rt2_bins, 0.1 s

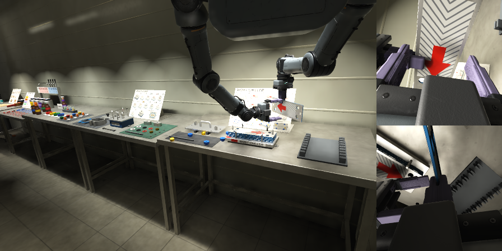R 609 -109 230, 1 0 -100, 50 -87 0, 3. L 555 -89 194, 49 -87 0, 0 0 -100, 94. Base. Camera -701 33 505, 90 31 -30, 30 -95 -8

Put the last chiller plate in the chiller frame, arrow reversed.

0 128 128 128 128 128 128 254 128 125 128 128 128 128 0 128 128 128
